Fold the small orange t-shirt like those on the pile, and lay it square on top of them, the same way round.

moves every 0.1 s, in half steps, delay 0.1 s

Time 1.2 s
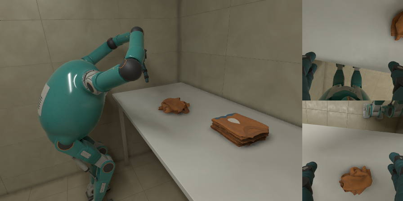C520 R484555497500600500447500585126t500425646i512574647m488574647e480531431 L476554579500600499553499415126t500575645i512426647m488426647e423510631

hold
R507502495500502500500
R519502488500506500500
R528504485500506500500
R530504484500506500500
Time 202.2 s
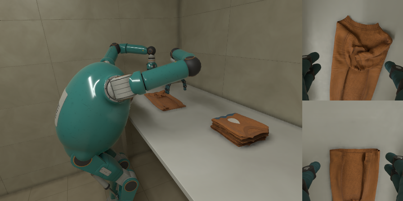C520 R541586531500600500408500460119t500431646i512567647m488567647e548535457 L502585611500600499590501544119t500568646i512432646m488433647e429521623

R508480486 L506486528502506499500
R508484488 L505488524500504500500
R504490494 L503494514
hold
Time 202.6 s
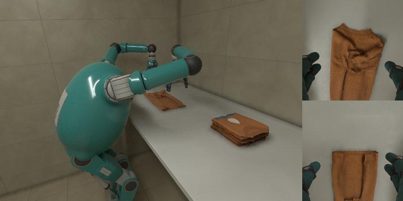C520 R542581528500600500408500460119t500431646i512567647m488567647e548533454 L504581616500600500592500540119t500568646i512432646m488433647e429520623

R500500500
L500500500
L502500499500502500500t500496500i500505500m500504500
L504500500500506500500t500488500i500513500m500511500
L505500502500510500500i500513500m500511500
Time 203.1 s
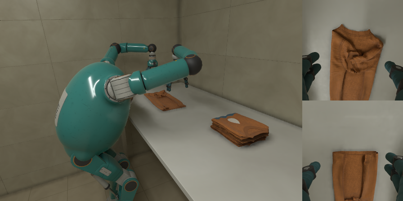C520 R542581528500600500408500460119t500431646i512567647m488567647e548533454 L504581617500600500592500539117t500568646i512433646m488434647e429520623

L508502503500514500500t500491500i500512500m500511500
L510502503500516500500t500495500i500506500m500510500
L510502503500518500500t500496500i500506501m500504500e509492496
L510502503500518500500t500495500m500504500
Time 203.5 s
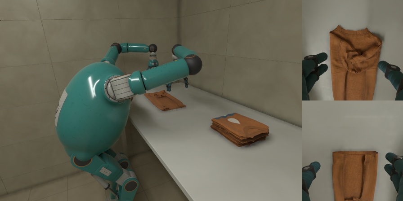C520 R542581528500600500408500460119t500431646i512567647m488567647e548533454 L505581618500600500595501530091t500555646i512448646m488448647e431520623

L510504503500520500500t500502500i500503500
L510506503500522500500t500493501i500510500m500510500
L512506504500522500500t500497500i500501500m500502500
L512508504500522500500t500498500i500501500m500501500
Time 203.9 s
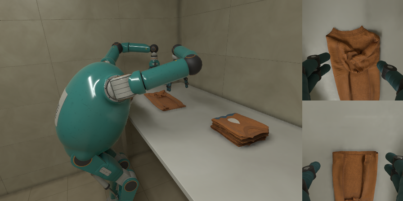C520 R542581528500600500408500460119t500431646i512567647m488567647e548533454 L508582618499600500599501515083t500553646i512453647m488452647e433520622

L510510505500524500500t500499499i500497500m500497500
L510512505502526499500
L512512504502526499500
L511514502500526500500
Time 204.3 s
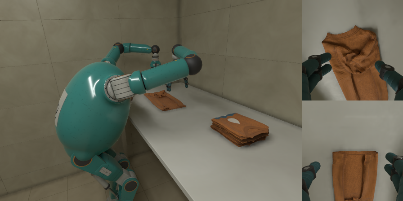C520 R542581528500600500408500460119t500431646i512567647m488567647e548533454 L510584619499600500600501497079t500549646i512454647m488453647e436520622

L511516502499526498500
L512518504499526498500
L510520505500526500500
L512520504500526500500
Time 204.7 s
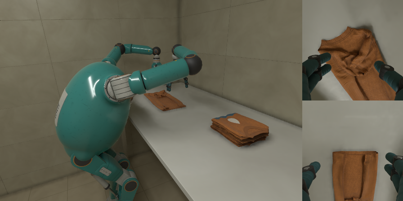C520 R542581528500600500408500460119t500431646i512567647m488567647e548533454 L513588620500600500597500477079t500549645i512453647m488453647e438522622

L512520504500526500500
L510522503500526500500e514500497
L510524503500526500500
L510522503500526500500
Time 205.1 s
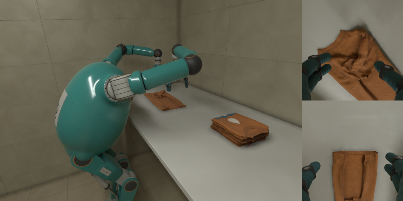C520 R542581528500600500408500460119t500431646i512567647m488567647e548533454 L515593620500600500591500458079t500549645i512453647m488453647e441523622

L510524503500524500500
L510524503500524500500
L508524503500524500500
L508524503500522500500
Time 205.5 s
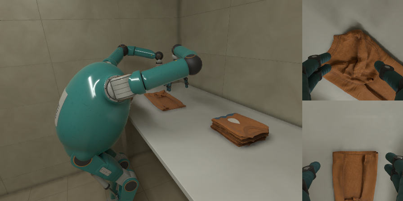C520 R542581528500600500408500460119t500431646i512567647m488567647e548533454 L517598621499600500581501442079t500549645i512453647m488453647e444524622

L508528503500520500500
L507532502500518500500
L506538500499518498500
L505542502499516498500
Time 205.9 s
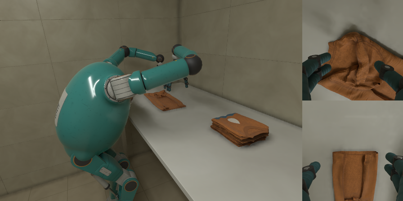C520 R542581528500600500408500460119t500431646i512567647m488567647e548533454 L519604621499600500571501430079t500549645i512453647m488453647e447527622

L503540503500514500500
L503534503500512500500
L503520501
L502508499500502500500
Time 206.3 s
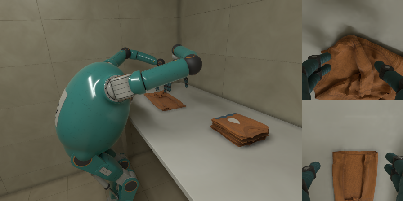C520 R542581528500600500408500460119t500431646i512567647m488567647e548533454 L520612622500600500563500422079t500549645i512453647m488453647e449531623

L499500498
hold
hold
L498500505
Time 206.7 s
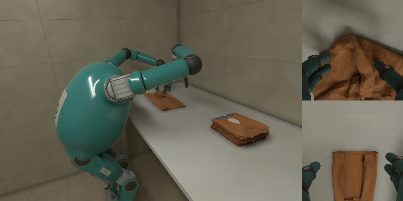C520 R542581528500600500408500460119t500431646i512567647m488567647e548533454 L520613622500600500562500421079t500549645i512453647m488453647e449531623

L495500509
L494500511500502500500
L494500511
L492500512
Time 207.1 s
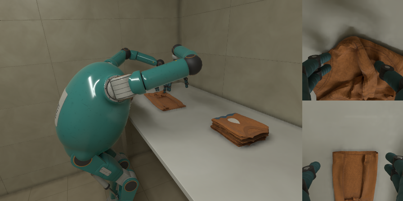C520 R542581528500600500408500460119t500431646i512567647m488567647e548533454 L519613623500600500561500421079t500549645i512453647m488453647e448531623

L492500514
L491500514
L491500514500502500500
L491500514
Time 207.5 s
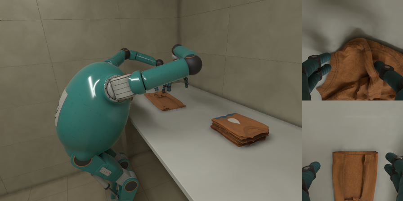C520 R542581528500600500408500460119t500431646i512567647m488567647e548533454 L517613626500600500561500421079t500549645i512453647m488453647e446532624

L491500516e492496501
L489500517e494494500
L489500517500502500500
L489500517
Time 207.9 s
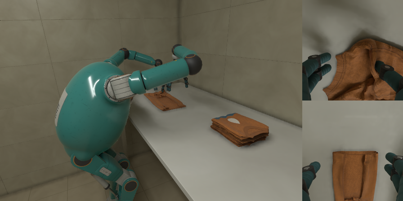C520 R542581528500600500408500460119t500431646i512567647m488567647e548533454 L515613630500600500561500420079t500549645i512453647m488453647e445531624

L489500517
L491500514
L491500514502502499500
L491500516
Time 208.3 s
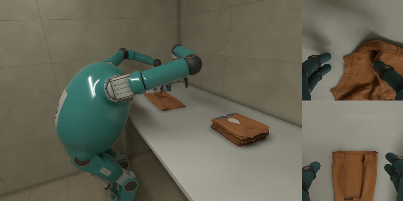C520 R542581528500600500408500460119t500431646i512567647m488567647e548533454 L513613633500600500560500420079t500549645i512453647m488453647e442531625

L491500514500502500500
L491500514
L491500514
L492500514
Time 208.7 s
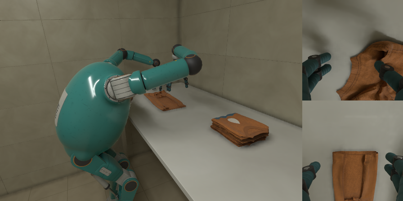C520 R542581528500600500408500460119t500431646i512567647m488567647e548533454 L511613637500600500559500419079t500549645i512453647m488453647e440532625

L492500512
L494500511500502500500
L495500509
L498500505
